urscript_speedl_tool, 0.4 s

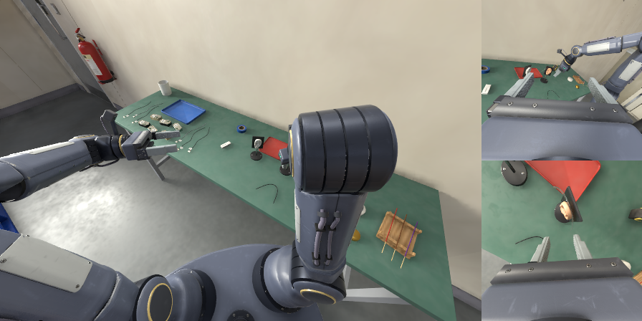R 213 537 426, 11 96 27, 98 -15 14, 47. L -202 337 360, 97 7 25, 25 -35 -90, 110. Camera 674, 0 77 64, 100 0 0

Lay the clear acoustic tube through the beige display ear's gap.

speedl(in_tool([0.025, -0.112, -0.105, 0.00, 0.01, 0.00]), a=5) # right
rq_move(117) # right
speedl(in_tool([0.000, 0.000, -0.001, 0.00, 0.00, 0.00]), a=5) # left
rq_move(0) # left
